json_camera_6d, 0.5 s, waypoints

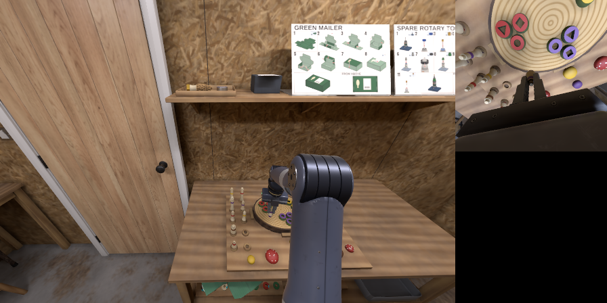R 215 290 748, -1 88 48, 99 8 -14, 13. Base. Camera 760, 0 -87 -49
{"arm": {"position": [0.215, 0.290, 0.748], "rotation": [0.162, -0.477, 0.864, 0.987, 0.084, -0.138], "gripper": 0.013}, "base": [0.000, 0.000, 0.000]}

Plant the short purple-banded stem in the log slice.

{"arm": {"position": [0.292, 0.294, 0.779], "rotation": [0.162, -0.475, 0.865, 0.987, 0.084, -0.138], "gripper": 0.000}, "base": [0.000, 0.000, 0.000]}
